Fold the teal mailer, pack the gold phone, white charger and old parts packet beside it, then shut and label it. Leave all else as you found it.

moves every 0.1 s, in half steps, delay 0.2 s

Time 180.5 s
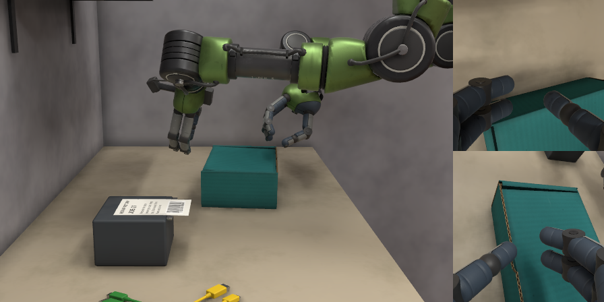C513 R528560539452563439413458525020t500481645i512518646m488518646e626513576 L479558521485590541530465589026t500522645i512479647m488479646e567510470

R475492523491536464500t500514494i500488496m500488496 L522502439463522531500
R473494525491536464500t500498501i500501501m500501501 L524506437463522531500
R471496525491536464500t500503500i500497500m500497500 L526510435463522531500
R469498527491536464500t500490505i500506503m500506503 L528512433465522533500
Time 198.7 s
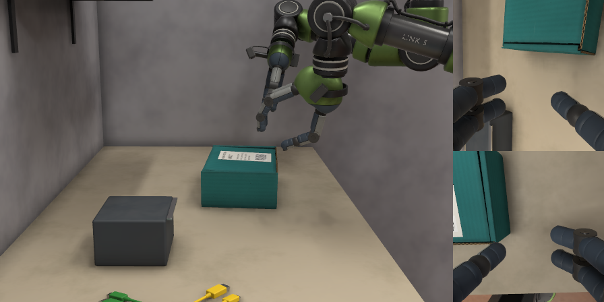C513 R527549587478596484506518598039t500471646i512528647m488527646e614515573 L523550497439574527576565494039t500529645i512472646m488473646e625510457

hold
hold
hold
hold
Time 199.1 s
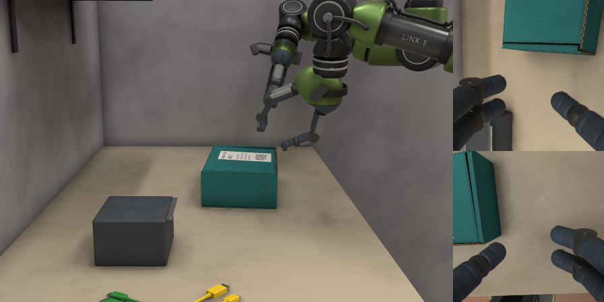C513 R528548592475595483507519598039t500471646i512528647m488527646e613515572 L523550497439574527576565494039t500529645i512472646m488473646e625510457

hold
hold
hold
hold
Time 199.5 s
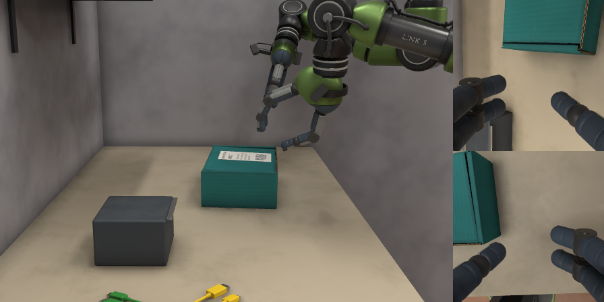C513 R528548592475595484507519598039t500471646i512528647m488527646e613515572 L523550497439574527576565494039t500529645i512472646m488473646e625510457

hold
hold
hold
hold
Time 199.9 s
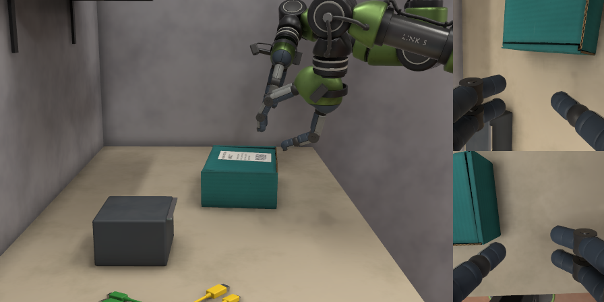C513 R528548592475595484507519598039t500471646i512528647m488527646e613515572 L523550497439574527576565494039t500529645i512472646m488473646e625510457

done
